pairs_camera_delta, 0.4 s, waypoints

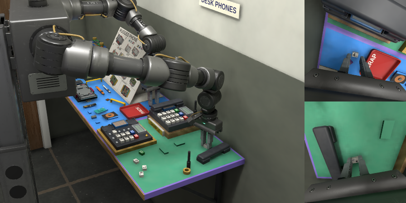R 218 171 1569, 1 89 45, -69 -32 65, 19. L 7 1 1848, 1 89 46, -80 28 -53, 28. Base. Camera 881, 0 -89 -45

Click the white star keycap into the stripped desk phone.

R: position x=-1 y=-17 z=-8 rotation rx=+0.0 ry=-3.6 rz=-1.9 grip=-19 | L: position x=+0 y=+0 z=+0 | base forward=+0 left=+0 turn_left=+0.0
